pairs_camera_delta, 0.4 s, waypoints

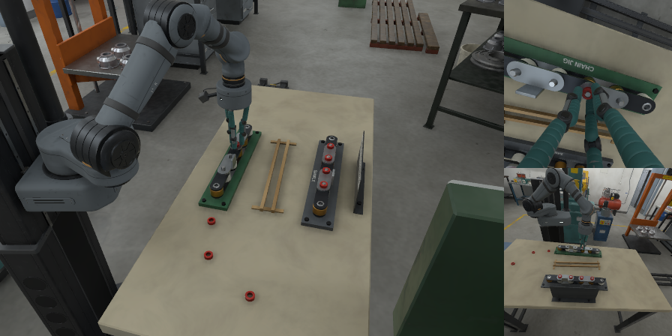R -50 -83 1165, 1 79 62, -71 -43 56, 20. Base. Camera 1581, -1 -78 -62

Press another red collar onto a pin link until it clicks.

position x=+0 y=-2 z=-2 rotation rx=+0.0 ry=-0.1 rz=+0.0 grip=+16 | base forward=+0 left=+0 turn_left=+0.0
